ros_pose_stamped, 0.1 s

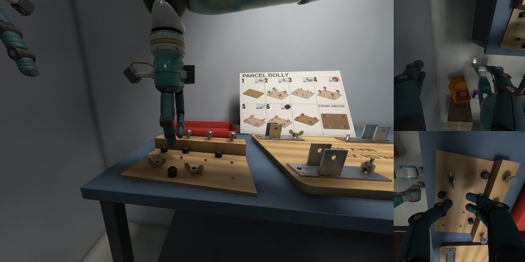R 449 95 77, 6 1 -100, 99 13 7, 24, tips 0 -21 145, 12 20 147, -12 19 146. L 368 361 200, 0 1 -100, 0 -100 -1, 126, tips 0 75 145, 12 -74 147, -12 -74 147. Base. Camera 190 12 154, 96 12 -25, 13 -99 0
right_pose: {position: {x: 0.4494, y: 0.0954, z: 0.0773}, orientation: {x: 0.659, y: 0.752, z: 0.025, w: 0.021}}
right_gripper: {position: 0.0240}
right_thumb: {thumb_x: 0.0000, thumb_y: -0.0214, thumb_z: 0.1453}
right_index: {index_x: 0.0115, index_y: 0.0200, index_z: 0.1468}
right_middle: {middle_x: -0.0115, middle_y: 0.0193, middle_z: 0.1465}
left_pose: {position: {x: 0.3680, y: 0.3612, z: 0.1995}, orientation: {x: -1.000, y: 0.000, z: -0.002, w: 0.004}}
left_gripper: {position: 0.1261}
left_thumb: {thumb_x: 0.0000, thumb_y: 0.0751, thumb_z: 0.1454}
left_index: {index_x: 0.0115, index_y: -0.0740, index_z: 0.1466}
left_middle: {middle_x: -0.0115, middle_y: -0.0740, middle_z: 0.1466}
base: {forward: 0.0000, left: 0.0000, turn_left: 0.000}

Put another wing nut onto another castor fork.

right_pose: {position: {x: 0.4326, y: 0.1245, z: 0.0623}, orientation: {x: 0.642, y: 0.766, z: 0.025, w: 0.021}}
right_gripper: {position: 0.0247}
right_thumb: {thumb_x: 0.0000, thumb_y: -0.0224, thumb_z: 0.1453}
right_middle: {middle_x: -0.0115, middle_y: 0.0204, middle_z: 0.1464}
left_pose: {position: {x: 0.3680, y: 0.3613, z: 0.1994}, orientation: {x: -1.000, y: 0.000, z: -0.002, w: 0.004}}
base: {forward: 0.0002, left: -0.0002, turn_left: 0.000}
